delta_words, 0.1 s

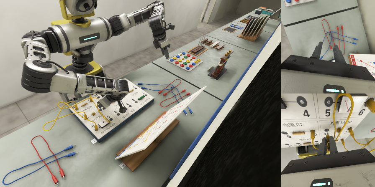R -144 587 538, -51 82 26, -46 -1 -89, 11. L 195 410 818, 45 88 15, 31 0 -95, 37. Base. Camera 1470, 7 67 74, 99 -11 0

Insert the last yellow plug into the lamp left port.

R down 2 tipaway 0 close 11 L right 0 B500500500
